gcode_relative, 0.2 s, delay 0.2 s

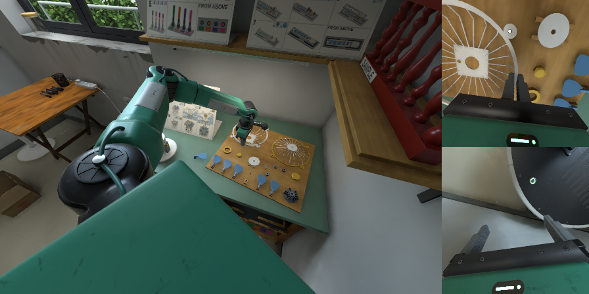R -81 -305 435, 0 1 -100, 64 77 1, 110. L 603 394 838, -1 0 -100, -96 -28 1, 6. Base. Head 46 49. Camera 106 57 1472, 46 47 -75, 72 -70 0

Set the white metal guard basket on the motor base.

T2 G91 G1 X-2.8 Y1.3 Z34.7 A0.0 B0.0 C0.0 S0.0
